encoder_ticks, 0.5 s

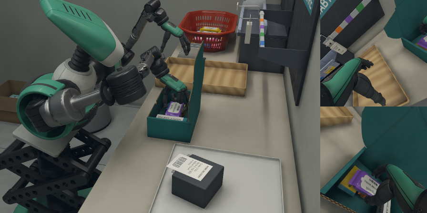R joints 137 0 -95 101 78 -95 96, 473 119 842, -1 -16 -99, 100 0 -1, 63, tips 15 7 125, 24 86 126, 6 86 126, -10 40 66, -21 39 59. L joints 13 70 63 126 87 -110 18, 400 421 953, 0 0 -100, -100 0 0, 96, tips 15 12 123, 21 -106 124, 4 -106 125, -13 -107 122, -28 -104 102. Torso joints 70. Base. Camera 699 -1048 1521, -21 84 -50, 97 24 0
3609,2052,971,3194,2940,972,3135,63,15,7,125,24,86,126,6,86,126,-10,40,66,-21,39,59,2193,2840,2770,3478,3038,799,2255,96,15,12,123,21,-106,124,4,-106,125,-13,-107,122,-28,-104,102,70,0,0,2048

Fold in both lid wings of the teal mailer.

3658,2059,1031,3147,2991,928,3071,63,15,7,124,24,86,126,6,86,126,-10,40,66,-21,39,59,2192,2839,2769,3478,3037,800,2254,96,15,12,123,21,-106,124,4,-106,125,-13,-107,122,-28,-104,102,71,0,0,2048
